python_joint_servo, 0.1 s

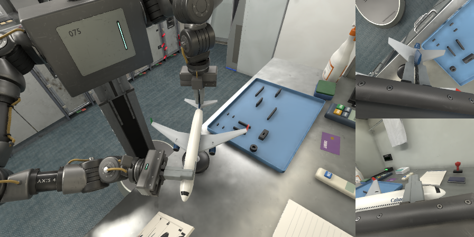R joints 62 30 -104 102 41 -18 -123, 619 -13 148, 72 69 10, 69 -72 0, 0. L joints 116 27 -111 127 -69 13 141, 426 184 156, 1 0 -100, 73 69 0, 5. Torso joints 804. Base. Camera 807 -120 574, -61 33 -72, 57 81 -11
right.servo_j([1.083, 0.528, -1.808, 1.775, 0.714, -0.320, -2.151])
right.gripper.move(0.000)
left.servo_j([2.029, 0.476, -1.944, 2.220, -1.205, 0.224, 2.469])
left.gripper.move(0.005)
torso.move(0.804)
base.move(0.000, 0.000, 0.000)

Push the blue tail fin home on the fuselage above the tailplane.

left.servo_j([2.028, 0.476, -1.944, 2.220, -1.205, 0.223, 2.470])
left.gripper.move(0.030)
